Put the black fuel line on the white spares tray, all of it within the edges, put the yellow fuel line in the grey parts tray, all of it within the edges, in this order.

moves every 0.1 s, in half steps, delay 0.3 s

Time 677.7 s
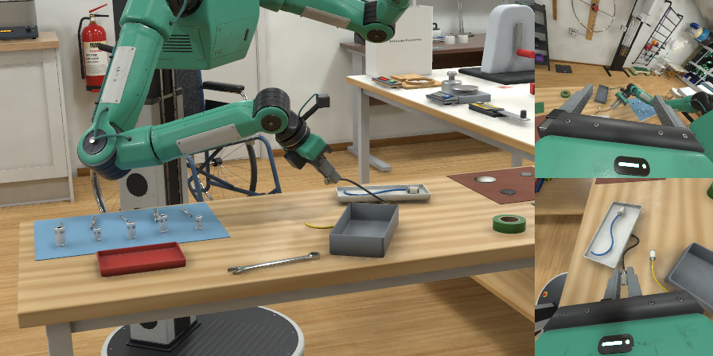C515 R533615682557575533549500413013e413598686 L579506752462521410409476533110e579552873

R548456504e562498480
R548458504e564496484
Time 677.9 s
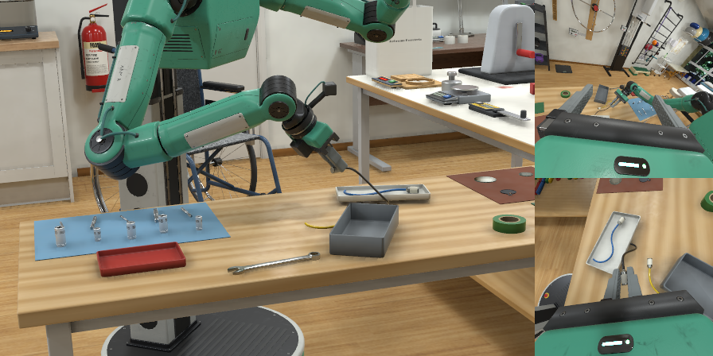C515 R537609682557575533549500413013e417597683 L579506752462521410409476533110e579552873

R548458504e563494486
R545458502e562492485
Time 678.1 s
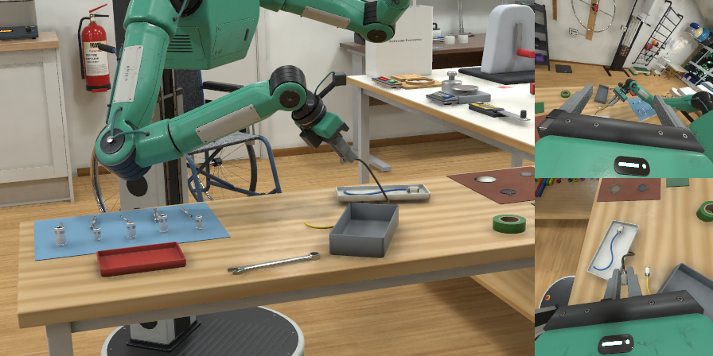C515 R542604682557575533549500413013e423597681 L579506752462521410409476533110e579552873

R539456497e559488485
R528452488
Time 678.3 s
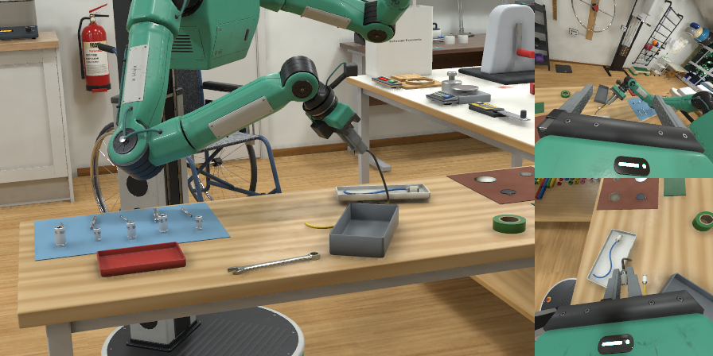C515 R548600682557575533549501413013e430597679 L579506752462521410409476533110e579552873

R514456483
R504474489
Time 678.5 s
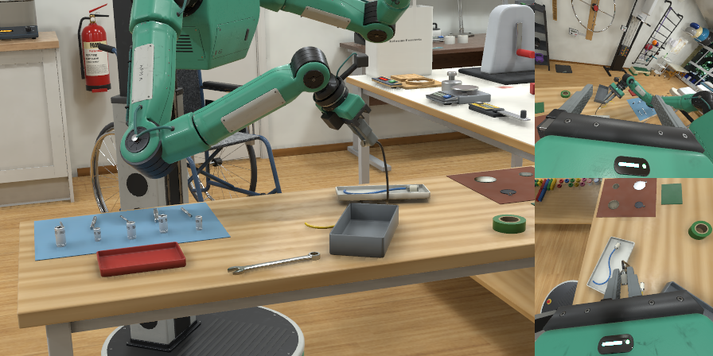C515 R553596682557575533549500413013e437596677 L579506752462521410409476533110e579552873

hold
hold
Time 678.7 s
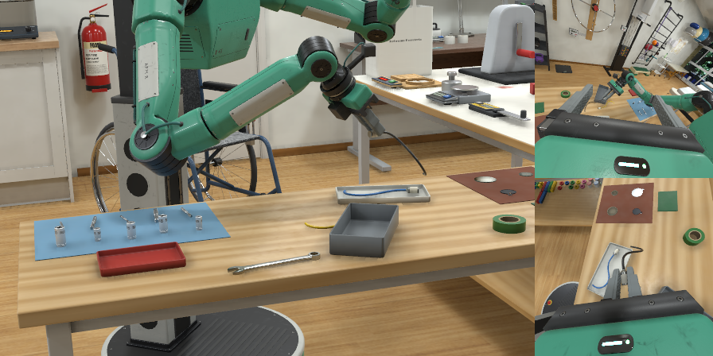C515 R556590680557575533549500413013e442594675 L579506753462521410409476533110e579552873

hold
hold
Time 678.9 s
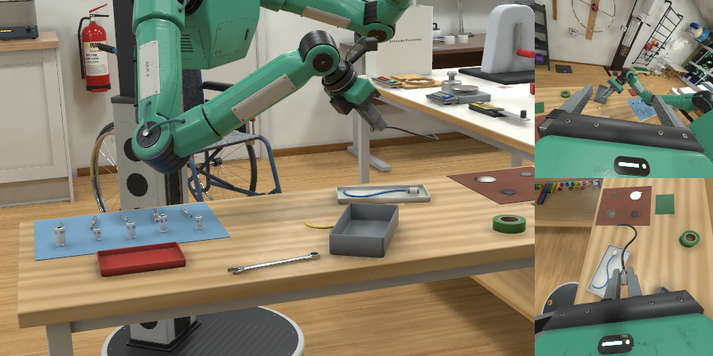C515 R556588679557575532549500413013e443593673 L579506752462521410409476533110e579552873

hold
hold
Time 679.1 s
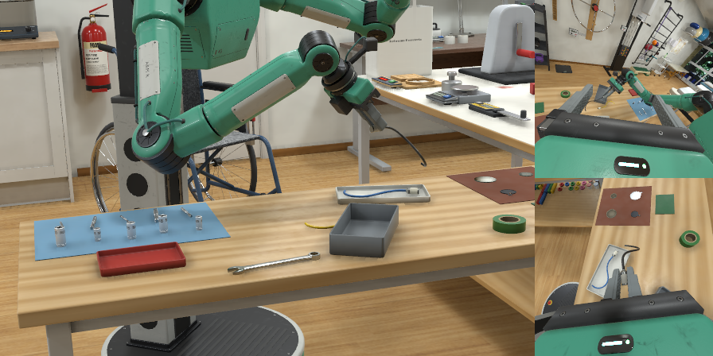C515 R556588679557575532549500413013e443593673 L579506753462521410409476533110e579552873

hold
hold
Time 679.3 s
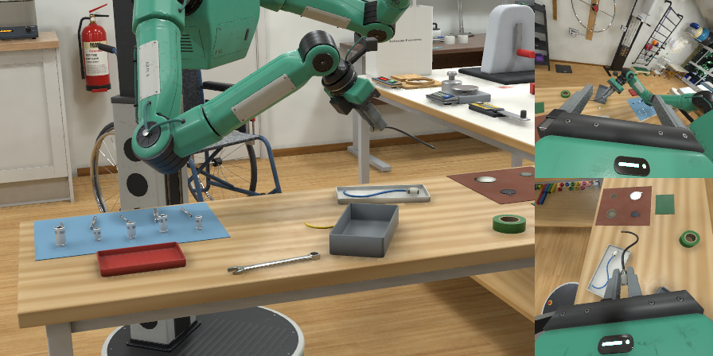C515 R556589679557575532549500413013e443593673 L579506753462521410409476533110e579552873

hold
hold
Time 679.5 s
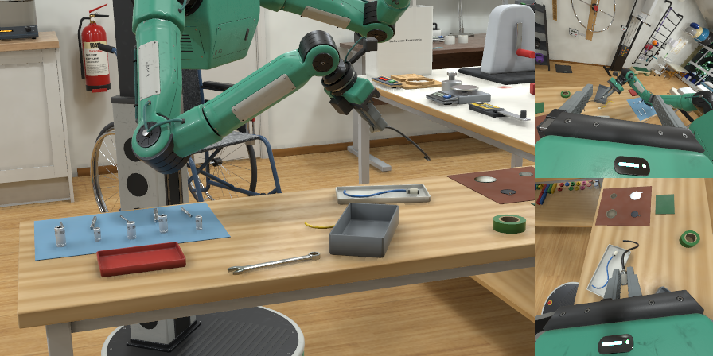C515 R556589679557575533549500413013e443593673 L579506753462521410409476533110e579552873

hold
hold
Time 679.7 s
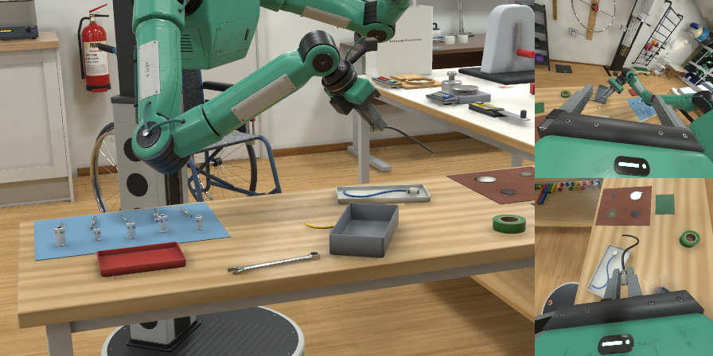C515 R556589679557575533549500413013e443593673 L579506753462521410409476533110e579552873

hold
hold
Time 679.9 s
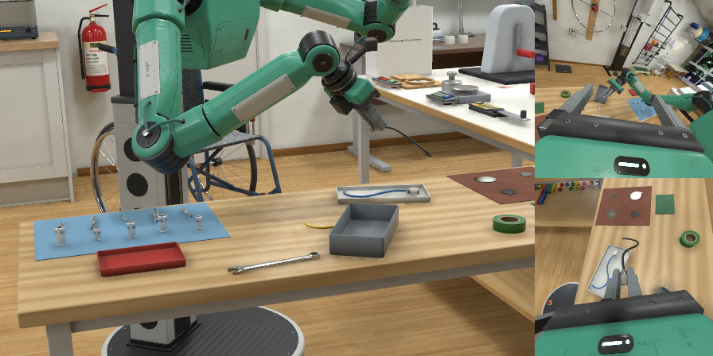C515 R556589679557575533549500413013e443593673 L579506753462521410409476533110e579552873

hold
hold
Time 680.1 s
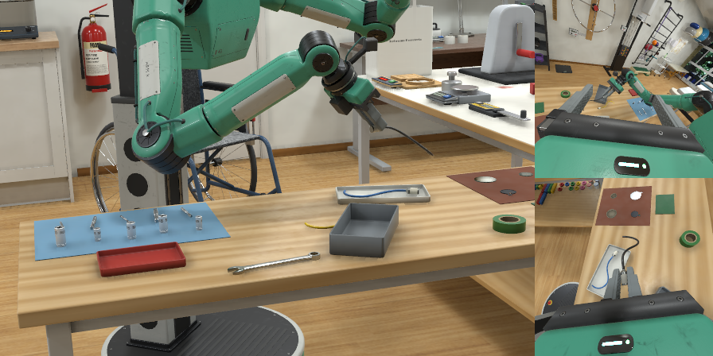C515 R556589679557575533549500413013e443593673 L579506753462521410409476533110e579552873

R495508520500510500500
R491522541500524500500
R488528553500532500500e478538547
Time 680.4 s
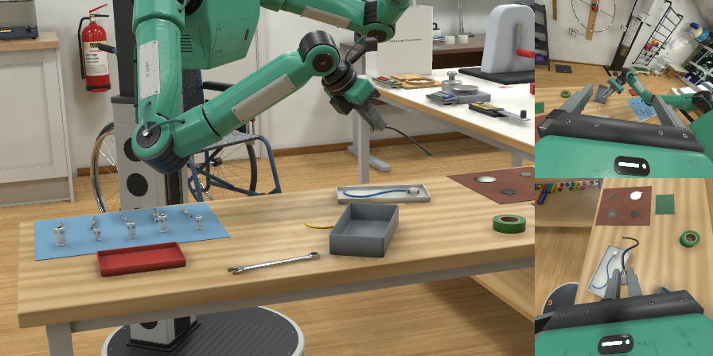C515 R556589679557575533549500413013e443593673 L579506753462521410409476533110e579552873

R486530557500534500500e480542555
R486532557498534499500e482540556
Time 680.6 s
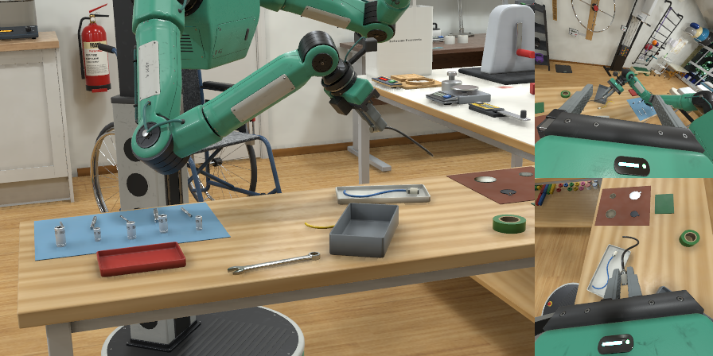C515 R556590681558575531546501411013e442594675 L579506752462521410409476533110e579552873

R486534557499534502500e484540560
R486534557499534502500
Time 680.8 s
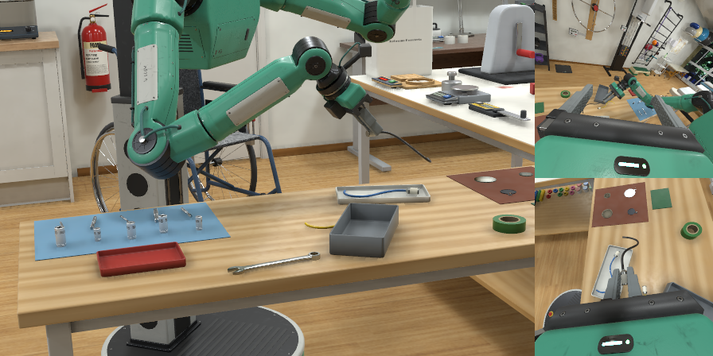C515 R555593687562575524535501406013e439598680 L579506752462521410409476533110e579552873

R485534554500534500500
R488542541500526500500
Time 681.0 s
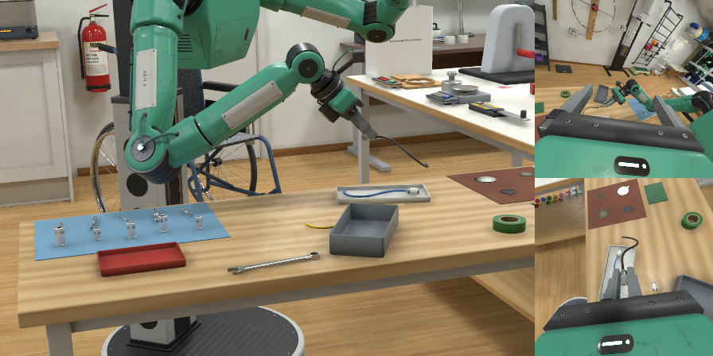C515 R553597693564575515522500403013e437602686 L579506753462521410409476533110e579552873

R490552526500516500500
R487558515
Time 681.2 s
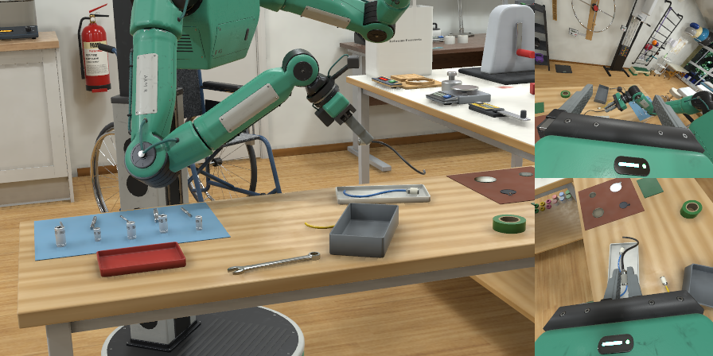C515 R552601699565575506509500400013e435607693 L579506753462521410409476533110e579552873

R482560511500502500500
R480556507
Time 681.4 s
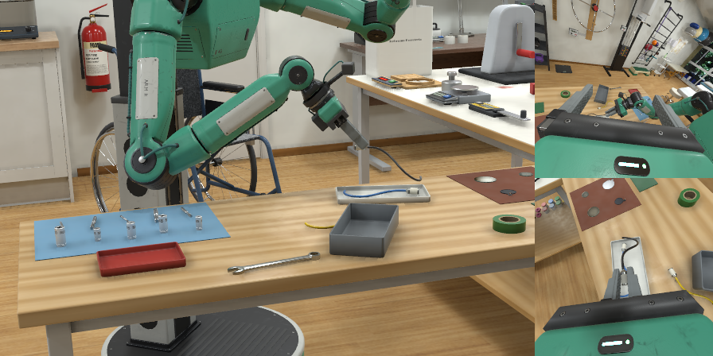C515 R551607704566575498497500400013e431611703 L579506753462521410409476533110e579552873

R481552505
R484546504
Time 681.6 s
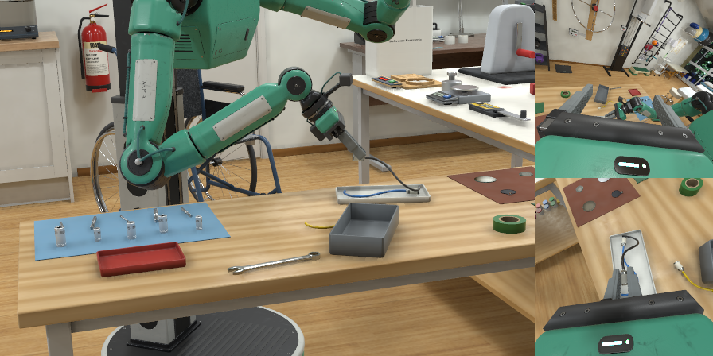C515 R550612706566575497495500400013e429611704 L579506753462521410409476533110e579552873

R489540503
R495534501
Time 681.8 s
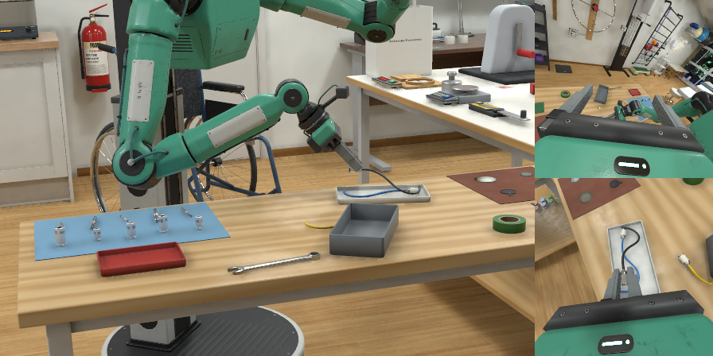C515 R548618706566575497495500400013e424611706 L579506753462521410409476533110e579552873

R496526502498500499510
R496514502
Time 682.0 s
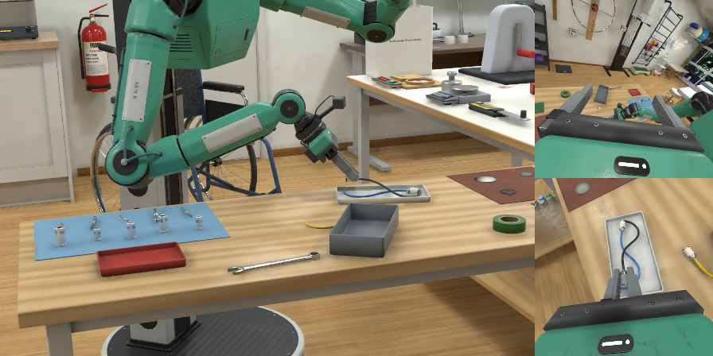C515 R546624707566575497495500400013e421611708 L579506753462521410409476533110e579552873

hold
hold
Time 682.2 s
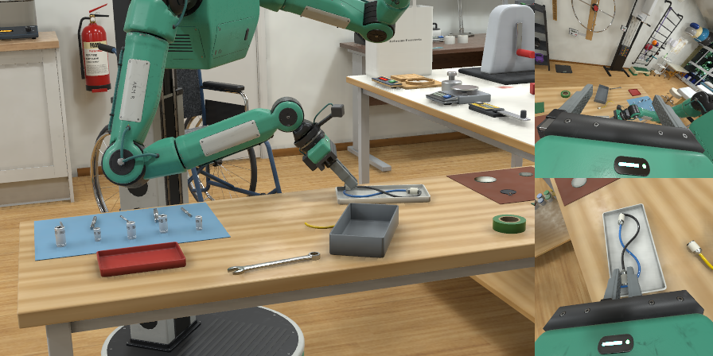C515 R546628707566575497495500400013e419611709 L579506753462521410409476533110e579552873

hold
hold
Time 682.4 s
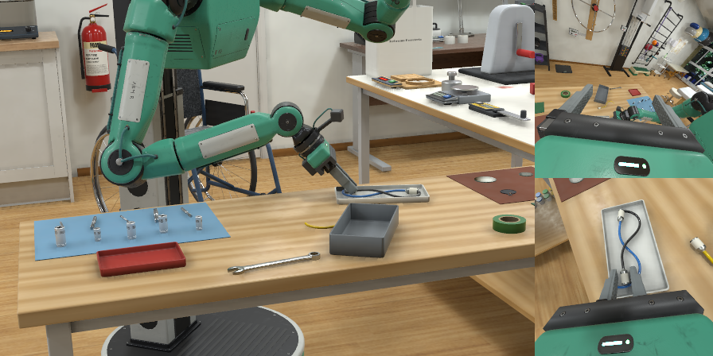C515 R545630707566575496495500400023e418611709 L579506753462521410409476533110e579552873

hold
hold
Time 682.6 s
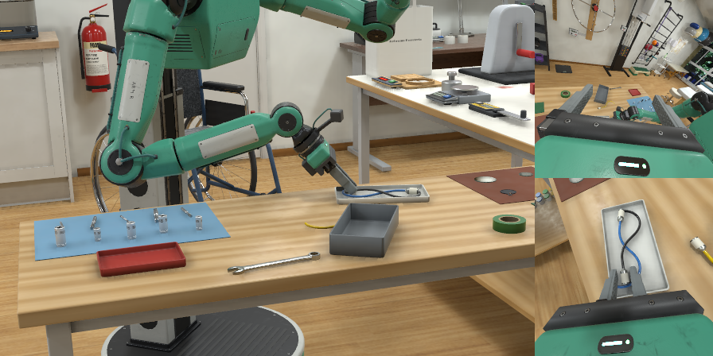C515 R545630707566575496495499400023e418611709 L579506753462521410409476533110e579552873

R490472501
R482444499
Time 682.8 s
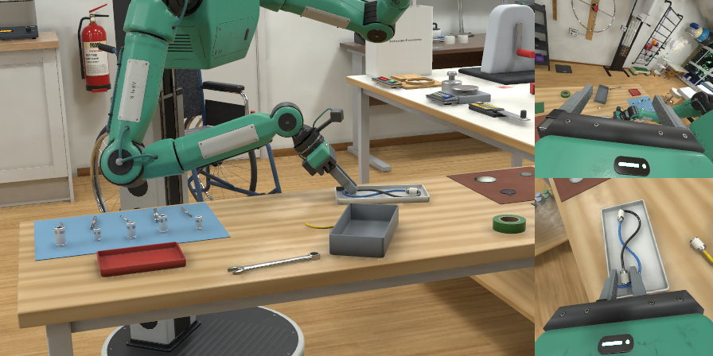C515 R546630707566575496495499400023e418611709 L579506753462521410409476533110e579552873

R479430497
R481428489502498501504e511494476
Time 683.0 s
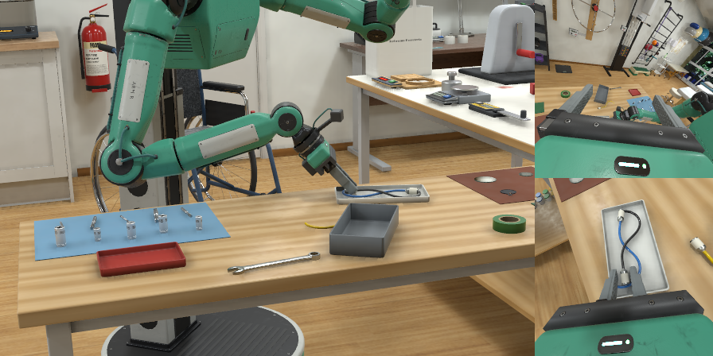C515 R546630707566575496495500400023e418611709 L579506753462521410409476533110e579552873

R493450459501488503500
R506478430500476504504
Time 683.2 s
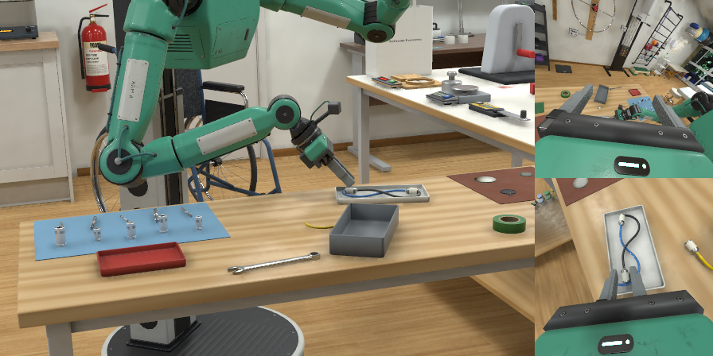C515 R543622707566575496495499400023e418610707 L579506753462521410409476533110e579552873

R516496412500470504500
R519504405500470504503
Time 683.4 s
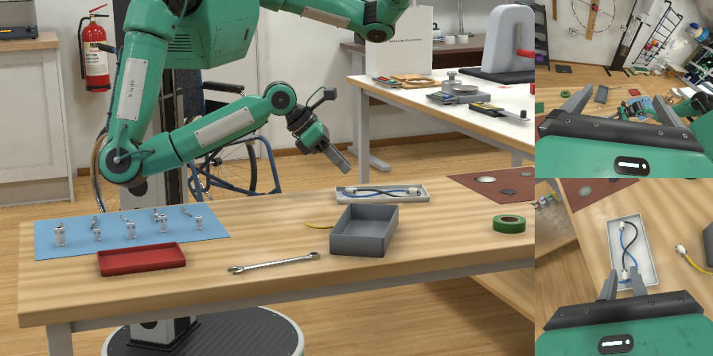C515 R541616706566575497496500400027e418610705 L579506753462521410409476533110e579552873

R519506405498470503500e524458426
R518506411498472503500e529462441
